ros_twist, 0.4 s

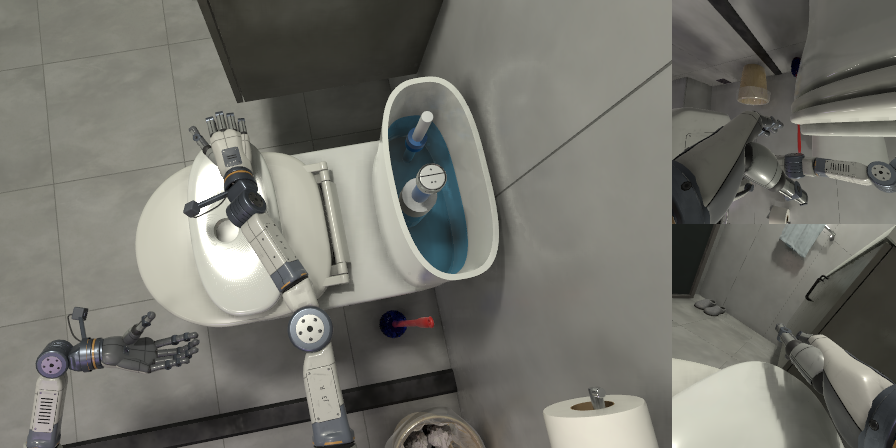R 759 -60 463, 47 12 -88, 88 5 48, 0, tips 64 96 80, 23 80 105, 4 85 112, -13 79 106, -31 69 91. L 384 88 500, 27 -89 36, 46 44 77, 96, tips 15 12 123, 21 -106 124, 4 -106 125, -13 -107 122, -28 -104 102. Camera 330 -210 1583, 18 -5 -98, -18 -98 2

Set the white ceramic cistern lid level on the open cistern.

right_twist: {linear: {x: -0.021, y: -0.017, z: -0.059}, angular: {x: 0.01, y: 0.00, z: -0.01}}
right_gripper: {position: 0.000}
right_thumb: {thumb_x: 0.000, thumb_y: 0.000, thumb_z: 0.000}
right_index: {index_x: 0.000, index_y: 0.000, index_z: 0.000}
right_middle: {middle_x: 0.000, middle_y: 0.000, middle_z: 0.000}
right_ring: {ring_x: 0.000, ring_y: 0.000, ring_z: 0.000}
right_little: {little_x: 0.000, little_y: 0.000, little_z: 0.000}
left_twist: {linear: {x: 0.000, y: 0.000, z: 0.000}, angular: {x: 0.00, y: 0.00, z: 0.00}}
left_gripper: {position: 0.096}
left_thumb: {thumb_x: 0.000, thumb_y: 0.000, thumb_z: 0.000}
left_index: {index_x: 0.000, index_y: 0.000, index_z: 0.000}
left_middle: {middle_x: 0.000, middle_y: 0.000, middle_z: 0.000}
left_ring: {ring_x: 0.000, ring_y: 0.000, ring_z: 0.000}
left_little: {little_x: 0.000, little_y: 0.000, little_z: 0.000}
